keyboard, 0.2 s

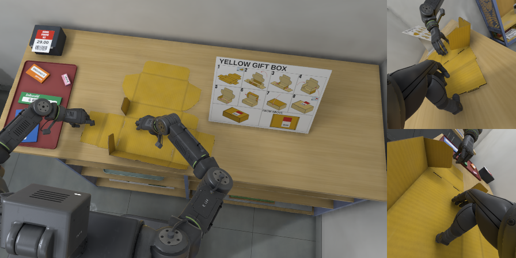R -181 1290 474, -2 100 2, -91 -3 42, 81, tips 13 -7 102, 18 89 104, 3 89 105, -11 90 102, -24 88 86. L -441 1279 498, 16 99 1, -99 16 -4, 28, tips 13 -11 91, 13 -67 91, 5 -36 62, -8 -34 56, -18 -33 50. Base. Camera 1303, 0 93 35, 100 0 0

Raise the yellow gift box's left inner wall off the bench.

R> x1 L> d2 f8
